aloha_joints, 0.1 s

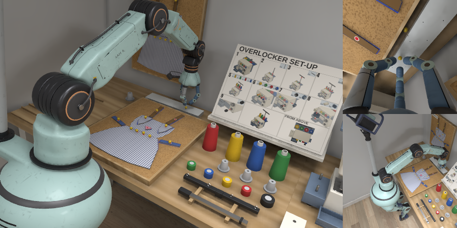R joints 6 49 66 1 56 -6, 612 -63 43, 0 0 -100, 100 0 0, 18, tips 0 -17 146, 15 9 146, -15 9 146. Torso joints 262. Base. Camera -525 -574 668, 78 40 -49, 50 -86 9
[0.098, 0.850, 1.160, 0.012, 0.982, -0.108, 0.13, 0.000, -0.017, 0.146, 0.015, 0.009, 0.146, -0.015, 0.009, 0.146, 0.262, 0.000, 0.000, 0.000]

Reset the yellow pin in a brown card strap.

[0.102, 0.858, 1.146, 0.024, 0.995, -0.086, 0.13, 0.000, -0.017, 0.146, 0.015, 0.008, 0.146, -0.014, 0.008, 0.146, 0.262, 0.000, 0.000, 0.000]
